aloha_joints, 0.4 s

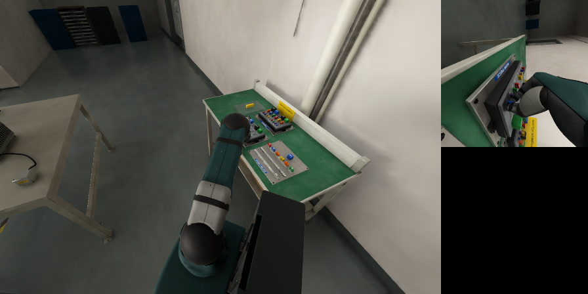R joints 85 63 78 -19 -55, 103 -750 863, -45 -53 -72, 71 -70 7, 0, tips 14 43 124, 16 57 126, 7 45 63. Torso joints 665. Base. Head -68 46. Camera -29 99 1618, 26 -64 -72, -93 -38 0
[1.489, 1.105, 1.359, -0.330, -0.956, 0.00, 0.014, 0.043, 0.124, 0.016, 0.057, 0.126, 0.007, 0.045, 0.063, 0.665, 0.000, 0.000, 0.000, -1.184, 0.804]

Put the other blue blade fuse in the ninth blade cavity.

[1.487, 1.094, 1.358, -0.303, -0.956, 0.00, 0.014, 0.038, 0.124, 0.015, 0.062, 0.126, 0.007, 0.045, 0.063, 0.665, 0.000, 0.000, 0.000, -1.182, 0.804]
